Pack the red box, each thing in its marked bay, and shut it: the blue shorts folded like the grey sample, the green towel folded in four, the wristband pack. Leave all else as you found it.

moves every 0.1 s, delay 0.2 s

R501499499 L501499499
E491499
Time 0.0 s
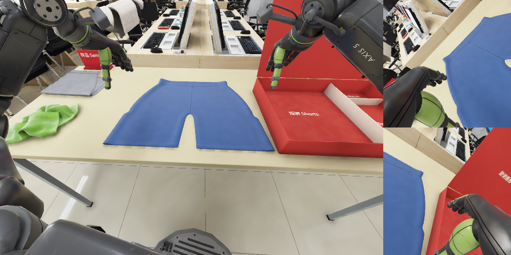C547 R567558363500600500527500596096t515488623i521606624m504606625r487607622l472604602e603542283 L445557361500600500474500404096t515512623i521394624m504394625r487393622l472396602e389555300 E515547

E467498
E433495
E401493
E378491
E370491
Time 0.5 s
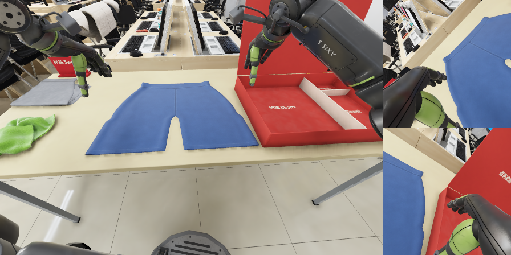C546 R544559372500600500510500599096t515488623i521606624m504606625r487607622l472604602e592542300 L424558349500600500490500400096t515512623i521394624m504394625r487393622l472396602e379555281 E506546

E378492
L501498499 E401493
E436496
hold
hold
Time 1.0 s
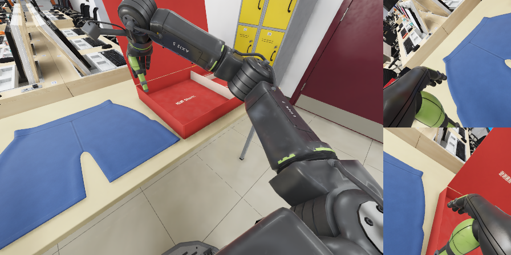C543 R452560369500600500450500587096t515488623i521606624m504606625r487607622l472604602e534543339 L368559280500600500550500414096t515512623i521394624m504394625r487393622l472396602e373556199 E470543

hold
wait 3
E501500
E511499
E533498
E563497
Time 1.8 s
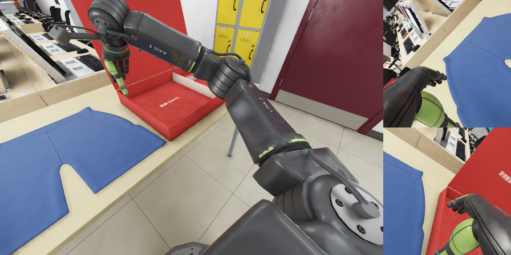C543 R442560365500600500444500583096t515488623i521606624m504606625r487607622l472604602e526543341 L365559271500600500557500418096t515512623i521394624m504394625r487393622l472396602e376556189 E466543

E594497
E622496
E642495
E654495
E657495
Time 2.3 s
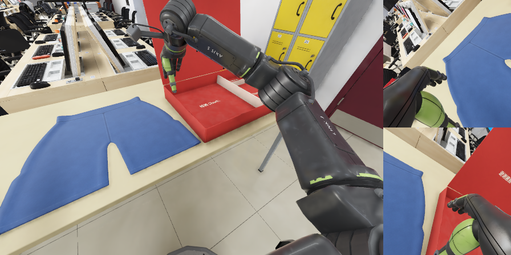C542 R493560377500600500476500597096t515488623i521606624m504606625r487607622l472604602e563543326 L388559315500600500524500403096t515512623i521394624m504394625r487393622l472396602e370557236 E486542

E650495
E634495
E610496
E579497
E546498
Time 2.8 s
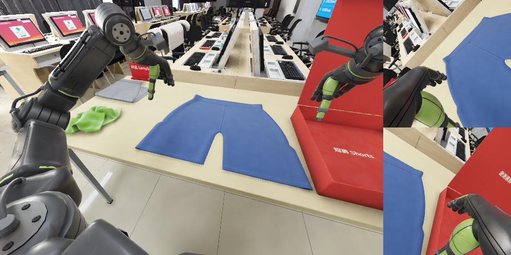C541 R603560337500600500554500584096t515488623i521606624m504606625r487607622l472604602e614544250 L486559371500600500446500416096t515512623i521394624m504394625r487393622l472396602e415557329 E533541

hold
hold
hold
hold
hold
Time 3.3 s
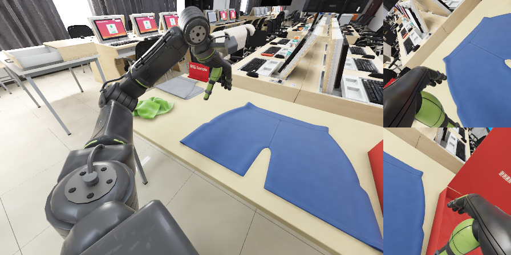C540 R629561305500600500575500566096t515488623i521606624m504606625r487607622l472604602e615544219 L525560370500600500425500434096t515512623i521394624m504394625r487393622l472396602e446557349 E549540

hold
L496500503501498500500
L492502508502496499500
L487504515503493499500
L483506520504491499500
L479507524504489499500
L477508527505487498500
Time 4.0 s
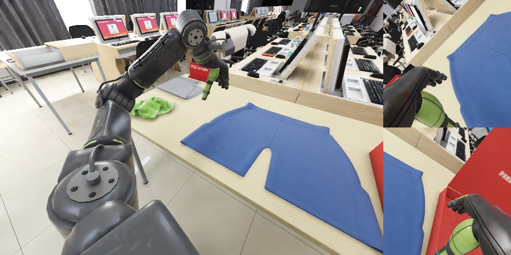C540 R629561304500600500575500566096t515488623i521606624m504606625r487607622l472604602e615544218 L522561374501600503429503430096t515512623i521394624m504394625r487393622l472396602e443558348 E549540

L477508529505487498500
L476509529505487498500
L476509529506486498500
L476508529506487498500
L477508529505487498500
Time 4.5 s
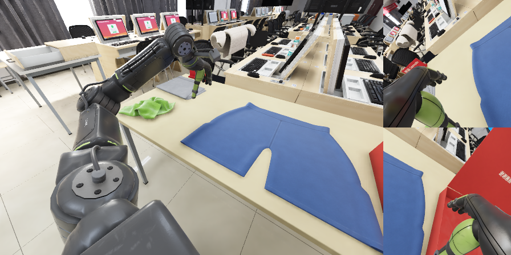C540 R629561304500600500575500566096t515488623i521606624m504606625r487607622l472604602e615544218 L511566389503599511447511416096t515512623i521394624m504394625r487393622l472396602e432558343 E549540

L477509529505487498500
L476509529505487499500
L476508529506486499500
L477508529506486498500
L477509529505487498500
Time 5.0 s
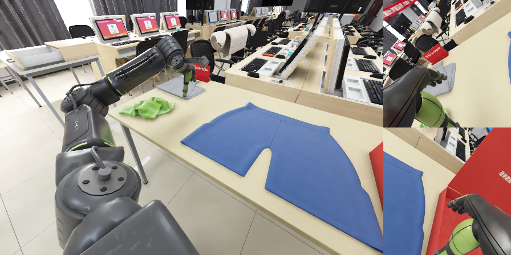C540 R629561304500600500575500566096t515488623i521606624m504606625r487607622l472604602e615544218 L498572407503598520470520407096t515512623i521394624m504394625r487393622l472396602e426557340 E549540

L476509529505487498500
L477509528505487498500
L480507525505488499500
L484506520504490499500
L488504514503493499500
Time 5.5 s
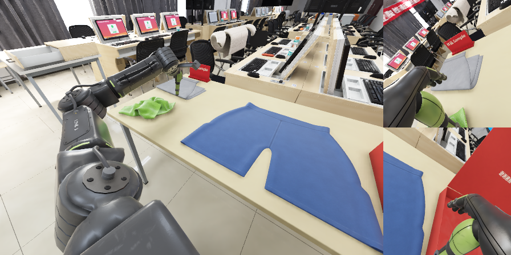C540 R629561304500600500575500566096t515488623i521606624m504606625r487607622l472604602e615544218 L486577422500596529493529405096t515512623i521394624m504394625r487393622l472396602e425558339 E549540

L492502509502496499500
L495500504502498500500
hold
hold
hold
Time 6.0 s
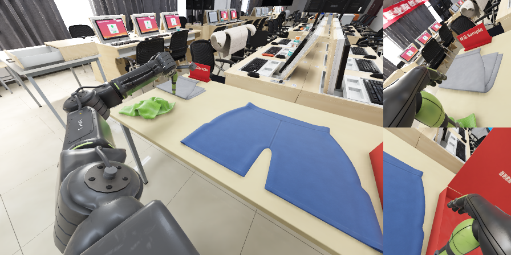C540 R629561304500600500575500566096t515488623i521606624m504606625r487607622l472604602e615544218 L479580432498594534507534406096t515512623i521394624m504394625r487393622l472396602e426559340 E549540

hold
hold
L500497498
L500496497
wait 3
E495503
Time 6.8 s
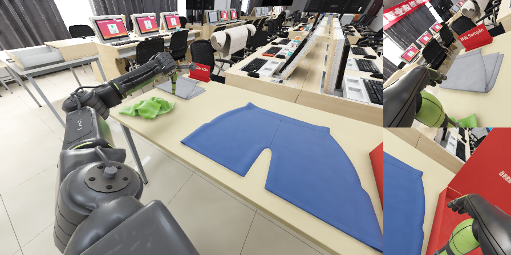C540 R629561304500600500575500566096t515488623i521606624m504606625r487607622l472604602e615544218 L479579431498594534507535406096t515512623i521394624m504394625r487393622l472396602e426559340 E549540

E474515
E442533
E410552
E388564
E384566
E398558
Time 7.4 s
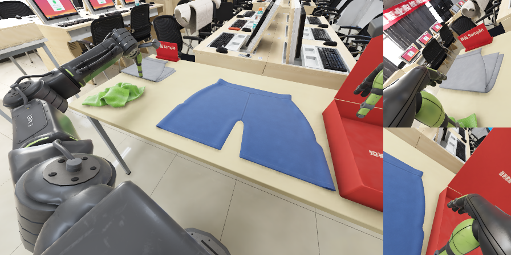C547 R612558329500600500561500579096t515488623i521606624m504606625r487607622l472604602e615542241 L441577424491594533524535409096t515512623i521394624m504394625r487393622l472396602e406557324 E538546

E429541
hold
hold
hold
hold
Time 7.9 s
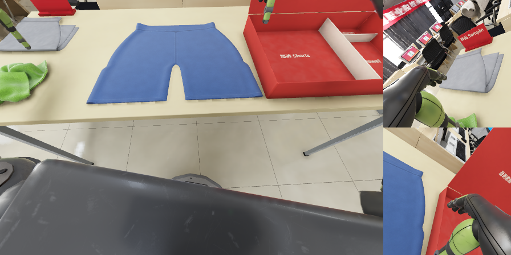C563 R553553373500600500517500599096t515488623i521606624m504606625r487607622l472604602e597537298 L356572377476594525564535432096t515512623i521394624m504394625r487393622l472396602e373552272 E509563

hold
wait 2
B501497503
B505490512
B511479525
B516469537
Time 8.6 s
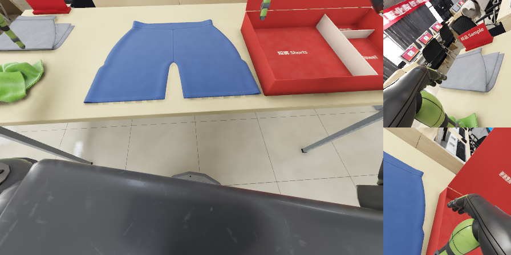C563 R552553374501600500516500599096t515488623i521606624m504606625r487607622l472604602e596537298 L355572375476594525565534432096t515512623i521394624m504394625r487393622l472396602e373551272 E509563

B521460546
B525453554
B528448561
B530444567
L500500500 B531442569
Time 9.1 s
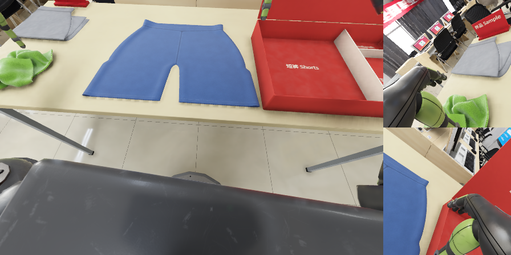C563 R552553374500600500516500599096t515488623i521606624m504606625r487607622l472604602e595537296 L356572376476594525565535432096t515512623i521394624m504394625r487393622l472396602e371552274 E509563

B531443568
B530445565
B528449561
R499499499 B525454555
B521461546
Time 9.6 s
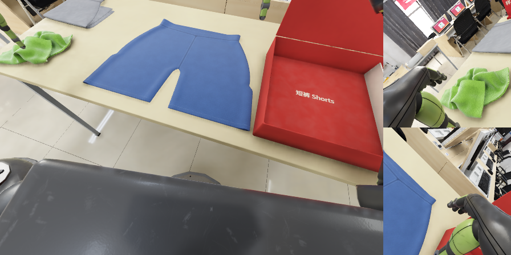C563 R551553374500600500516500599096t515488623i521606624m504606625r487607622l472604602e594537296 L355572376476594525565535432096t515512623i521394624m504394625r487393622l472396602e370552274 E509563

B516469536
B510479525
B505490513
hold
hold
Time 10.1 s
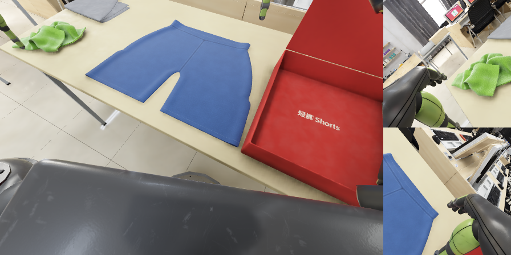C563 R551554373500600500516500599096t515488623i521606624m504606625r487607622l472604602e594536298 L354572375476594525565535432096t515512623i521394624m504394625r487393622l472396602e371551271 E509563

hold
hold
hold
hold
hold
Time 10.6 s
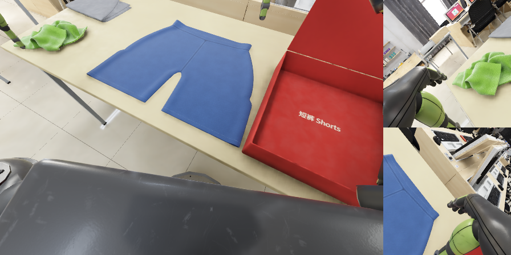C563 R551553374501600500516500599096t515488623i521606624m504606625r487607622l472604602e596537299 L355572375476594525565534432096t515512623i521394624m504394625r487393622l472396602e373551271 E509563

hold
R501499499 L507497498500501500500
R502500500t500501500i500499500r500499500l500499500 L516496498499503500500t500499500i500501500r500501500l500501500
R503502501t500506502i500497501m500498500 L525495498498505499500t500494502i500503501m500502500
R502503501t501500500i500498501m500499500r500498500l500499501 L532494497497507498500t500499500i500502501m500501500r500502500l500501501
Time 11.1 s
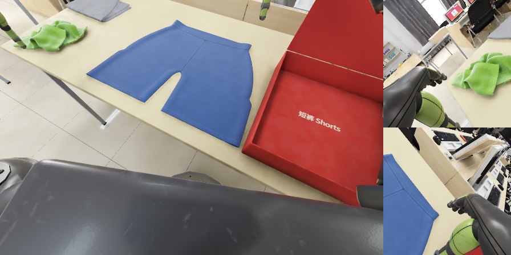C563 R551553374500600500516500599096t515488623i521606624m504606625r487607622l472604602e596537299 L357572375477594525564534431096t515512623i521394624m504394625r487393622l472396602e373551271 E509563

R502503502t500501500m500498500l500498502 L538493496497508498500m500502500l500502502
R502503502i500499500m500498500r500498500l501497502 L543493496497509498500t500501500i500501500m500502500r500502500
R502504502l500499501 L545493496496510498500l500501501
R502504502t500502501m500499500r500498500 L546493495496510498500t500497501m500501500r500502500
R502504503t500501501i500502499m500498500l500501500 L545494494497510498500i500498499m500502500l500499500
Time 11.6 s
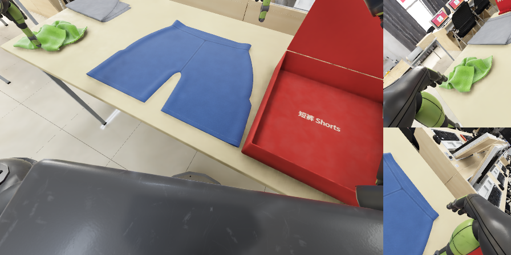C563 R552556375500600500516500599096t515491624i521601626m504604625r488604622l472601604e596538299 L376569374483596523554529421096t515510624i521399626m504396625r488396622l472400604e373552273 E509563

R502504503t500502501i500502499m500497500r500498500l500499500 L545495493496510498500i500498499m500503500r500502500l500501501
R502504502t500507501i500503499m500499500l500499500 L544494493496510498500t500494501m500502500r500502500
R502504503t500502500i500503499m500497500r500498500 L544494492496510498500t500498500i500497499m500502500r500503500l500501501
R503505503t500505501i500504499m500498500l500500501 L543495490496510498500t500495501i500496499r500502500
R503505503t500513502i500499500m500496500r500497500l500499501 L543496490497510498500t500489502i500501500m500504500r500502500l500502501e507501514
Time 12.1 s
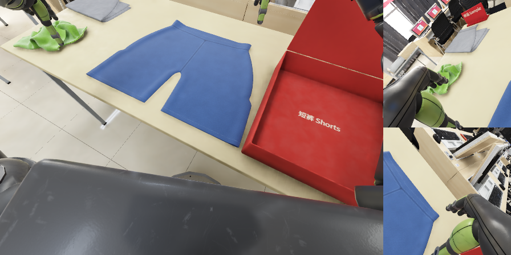C563 R553558377500600500516500599090t515494625i521597627m504601625r488601622l472600604e596539299 L401567370489598519539521411088t515505625i521403627m504399625r488399622l472400605e376554279 E509563

R503504503t500500499i500502499m500498500r500498500 L542497489497509498500t500500499i500498498m500502500e508500515
R502504503t500497499i500500499m500498500r500498500l500500501 L542496487496509498500t500502499m500502500r500502500
R502505503i500500499l500498501 L541497485496510498500m500501500
R502505503t500501500m500497500r500498500 L540498484496510498500t500501499m500502500r500503500l500501500
R502504503t500515501i500492501m500494500r500498500l500498501 L540498482496510498500r500502500
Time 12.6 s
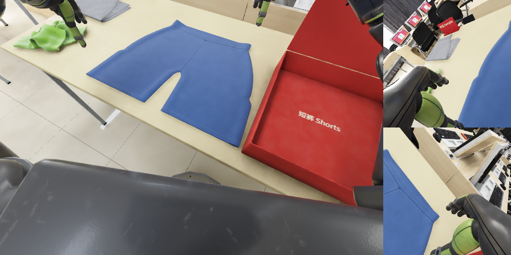C563 R554561380500600500516500599085t515498625i521598626m504598625r488598622l472599605e595540300 L423565364495599513523514404083t515502625i520405627m504402625r488402621l472403606e380555287 E509563

R502504503t500502500i500499500m500499500r500497500l500499501 L540497481497510498500i501497498r500502500l500501500
R503505504t500511500i500493500m500496500 L539498480498509499500t500490501m500504500r500502500
R503505504t500495499i500502499m500499500r500497500l500498501 L539499479498508500500t500497500i500494498r500503500l499499500
R502505504t500506500i500497500m500496500 L540499478498508500500t500497500i500498498m500501500r500501500l499497499
R502505504t500496499i500501500m500499500r500497500l500498501 L540499478498509500500t500490500i500498499m500503500r500501500l499498499e513494517
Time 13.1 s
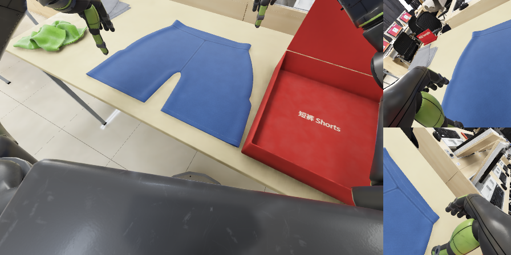C563 R555565382500600500516500599070t515507626i521591626m504593625r488595622l472596607e595542300 L444565354499600508506509401076t515498625i521406628m504406625r488405621l473408608e385557295 E509563

R503505504t500504500i500497500m500498500 L540500478499509500500t500501500i500496498m500502500r500502500l500501500e512486515
R503504504t500497499i501500500r500497500l500498501 L540500478499508500500t500501500i500505499m500503500r500504500l500502501e514482516
R503504504t500506500i500496500m500496500 L541500478498508499500t500497500i500501500e516481517
R503505504t500499500i500501500m500499500r500497500l500497501 L541500478498509499500t501485499i500505501m500503500l500501501e521483519
R502506504t500508500i500496500m500497500e498502501 L541501477499509500500t500500499i500503500r500502500l500502501e522483519
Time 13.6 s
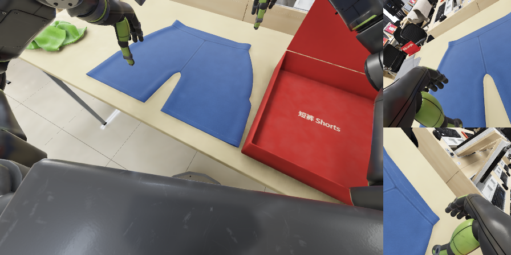C563 R556568385500600500516500599068t515507625i521590626m504590625r488592622l472593608e594543301 L463566343499600506492506401074t515495625i521404626m504409625r488408621l472407608e393552304 E509563

R502505505t500499500i500501500m500499500r500497500l500498501e498504501 L541502477499508500500t500504500i500508499m500503500r500503500l500503501e526484519
R502506505t500507499i500496500m500497500 L540502478498508500500i500505499e528482518
R502506505t500497499r500497500l500498500 L540502478498509500500t500501500i500501499m500503500r500503500l500503501e527481516
R502506505 L539502478498509499500t500497500i500499500m500501500
R502507505t500501500i500501500m500499500r500497500l500498500 L539502478499508499500t500490500i500502500m500502500r500503500l500503500
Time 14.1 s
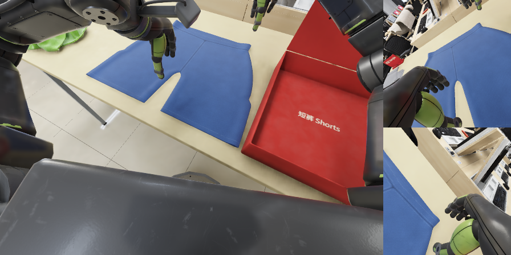C563 R557572388500600500516500599059t515512625i521587626m504586625r488587622l472590609e592545301 L487567330500600503474503403065t515493624i521413625m504413625r488412621l472411609e406543314 E509563

R502507505t500508500i500499500m500498500l500500499 L539502478499508500500t500496500i500503500
R502508505501500501500t500501500i500497499m500497500r500498500 L538503478499508500500t500489499i500508500m500504500r500503500l500502499
R502509505i500497499 L537504478498508500500t500499500i500502500m500501500e535486508
R502510505500500500500t500497500i500497500m500498500r500498500l499503498 L537505479499507499500t500494500i500504500m500503500r500502500l500502500e534483505
R502510505i500498500l500498499 L535508478500504499500t500505500i500501500
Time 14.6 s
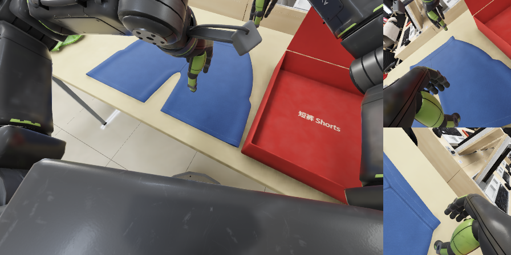C563 R557575391500600500516500599055t515515624i521585626m504584625r488584622l474583611e591547302 L506569319500600501461501408054t515485624i521416625m504416625r488416621l472414609e426538323 E509563

R502513505t500501500i500499500r500498500l499502498 L533512476500503500500t500503500i501500500m499500500r500502500l500502500
R502515506t500506500i500497500m500499500l499501498 L532516474499502500500t500504500i500501500m500502500l500501500e541495502
R502516506t500501500i500499500r500498500l499505498 L530519474500502499500t499500500m500501500r499502500l500501500e539491498
R501515505t500506500i500496500m500498500l499500499 L526518476500502499500t500495500i500503500e535496497
R500513503t500499500i500499500m499500500 L521516480t499500500i500501500r500501500l500501500
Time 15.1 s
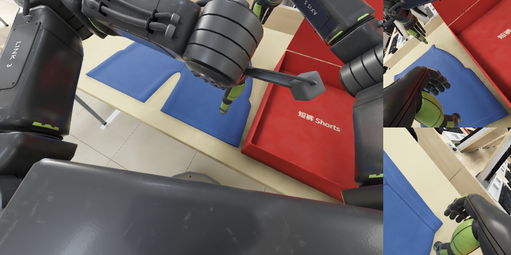C563 R559584395500600500516500599052t515514624i521581625m504582625r488582622l473582610e589550303 L526577306499600500454500411052t515486624i521419625m504418625r488419621l472417609e447533325 E509563

R500509502m500498500 L515512485500501500500t500501500i500501500m500502500
R500506502t500498500 L510507490
L504503495
hold
hold
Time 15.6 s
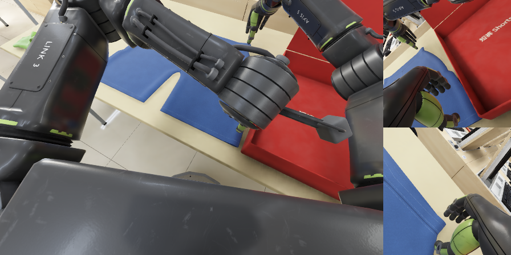C563 R559590397500600500516500599050t515514624i521579625m504580625r488580622l472582609e587553304 L535583298499600500452500412049t515485624i521421625m504420625r488420621l472418609e462532324 E509563

hold
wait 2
R499498499
R498497498 L498500500
hold
L498499499
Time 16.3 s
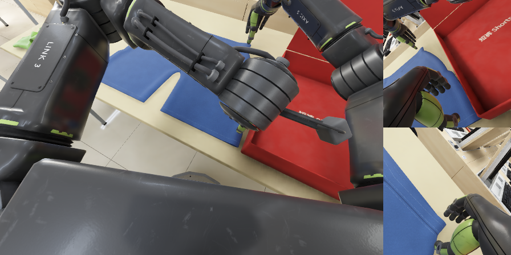C563 R559590397500600500516500599050t515514624i521579625m504579625r488580622l472582609e587553304 L535584298500600500452500412049t515485624i521421625m504421625r488420621l472418609e463533324 E509563

hold
hold
R499506499 L500511500
R499514499 L501522501
R499518500 L502526502
R499518500 L502525502
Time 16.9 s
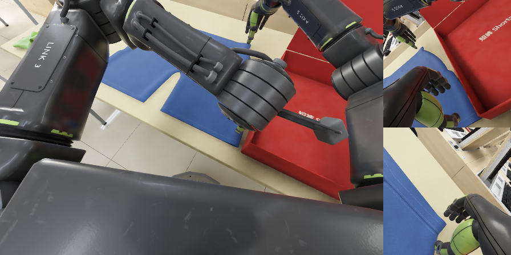C563 R559589397500600500516500599050t515514624i521579625m504579625r488580622l472582609e587553303 L535584298500600500452500412049t515486624i521421625m504421625r488420621l472418609e463534324 E509563

R499517499 L501525502
R499515499 L501524502500501499500
R499509499 L500515500
hold
L499499499
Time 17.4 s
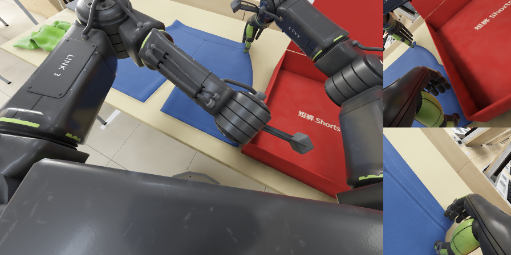C563 R559600397500600500516500599050t515514624i521579625m504579625r488580622l472582609e587558303 L536600300500600500451500413049t515486624i521421625m504421625r488420621l472418609e464543325 E509563

hold
R500499499
R500500499 L499500500
R499502499 L499502500
R499502499 L499503499
R499502499 L499502499
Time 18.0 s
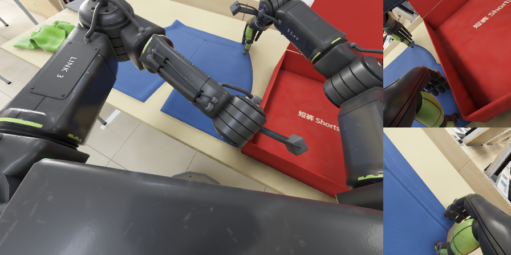C563 R559601397500600500516500599050t515514624i521579625m504579625r488580622l472582609e587558303 L536601300500600500451500413049t515486624i521421625m504421625r488420621l472418609e463544325 E509563

R499502499 L499502499
R499502499 L499502499
hold
hold
hold
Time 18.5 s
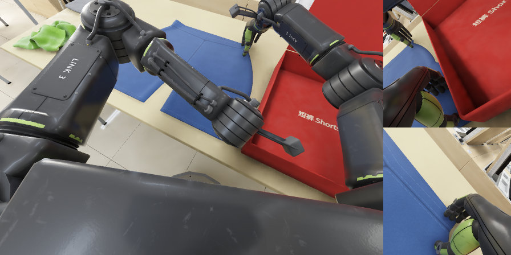C563 R559603397500600500516500599050t515514624i521579625m504579625r488580622l472582609e587559303 L536603300500600500451500413049t515486624i521421625m504421625r488420621l472418609e463545325 E509563

R499499500 L500500499
R499501500 L500501499
R499502499 L499502499
R499502499 L499502499
R500503499 L499503499
hold
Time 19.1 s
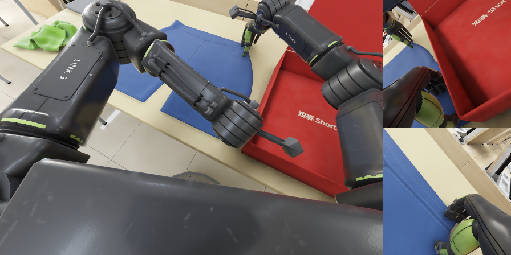C563 R559604397500600500516500599050t515514624i521579625m504579625r488580622l472582609e587559303 L536604300501600500451500413049t515486624i521421625m504421625r488420621l472418609e464545325 E509563

hold
R499503499m500501500
Lt501500500
hold
Rm499501501 Lm500499501
hold
hold
Ri501501500
Ri501501501m500502501 Li501499500
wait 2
R500504499i501502500
Rm500502501
Lt501500501
hold
Rt500503500i501499500m500500501r499498500l500498500 Lt501498500i499502500m500501501r500502500l500502500
Rt500506500i500497500m500499500r499493500l500493500 Lt501494499i499503500m500501500r500506500l500506500
R500503499t501513498i500493499m500497499r500493500 Lt501486498i499507500m500504500
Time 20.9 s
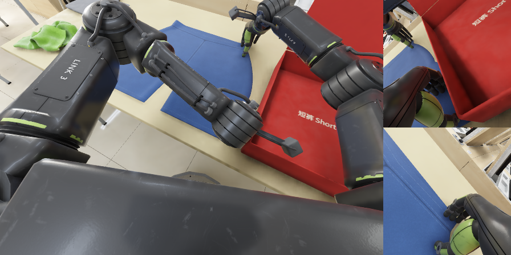C563 R559604398500600501516499599050t515514624i521579626m504579625r488580622l472582609e587560303 L536604300501600500451501413050t515486625i522420625m504421625r488420621l472418609e464546326 E509563

Rt501518497i500490499m500495499 Lt501480496i500510499m500506499r500505500l500504500
Rt501516497m500495499r500497500l500497500 Li500510499m500506500r500504500l500503500
Rt501511498i500491499m500495500r500496500l500496500 Lt501490498i500509499m500506500r500505500l500505500
Rt500503500i500495499m500496500r500495500l500495500 Lt500499500i500505499m500504500r500505500l500506500
Rt500499501m500497501r500494500l500495500 Lt500503502i500503500r500505500l500506500
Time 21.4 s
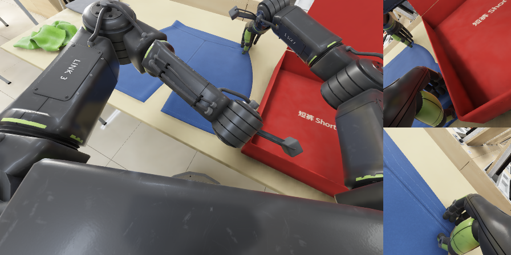C563 R559604398500600501515499599027t516530622i521571625m504574624r488573622l472575609e587560303 L536604300501600500451501413025t516467621i521429625m504426624r488427621l472425609e464546325 E509563

Rt499496501i500499500m500498501l500496500 L499503499t500505502i500501500m500502501r500504500l500504500
R499503498t499496501i500499501r500497500l500497500 Lt500505502r500503500l500503500
Rr500498500l500497500 Lt500503501r500502500
Rt500504500i500496500m500498500r500498500 L498502498t500497499i500503500m500502500r500502500l500502500
R500504498t501510498i500493499m500496500r500498500 Lt501492498i500505499m500504500
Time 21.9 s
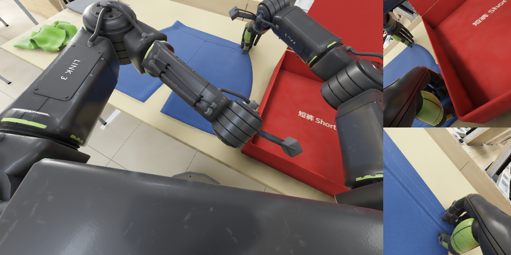C563 R559604397500600501516499599022t516531622i521567625m504568624r488566622l472568609e587560303 L536604300501600501451501413022t516469623i521433624m504431624r488434621l472433609e464546325 E509563

Rt502519494i499489497m500494499l501499500 Lt501484495i500509498m500506499
Rt502519493i499488497m500493499r500497500l501497500 L499503498t502480493i500512497m500507499r500501500l500501500
Rt501515494i500490497m500494499r500497500l500496500 Lt503478490i500514496m500508498r500502500l500502500
Rt501508497i500493498m500496500r500496500l500496500 Lt503481491i499514495m501508498r500503500l500503500
Rt501509497i500491498m500496500r500496500l500496500 L499502499t503482492i499515495m501507498r500503500l500503500
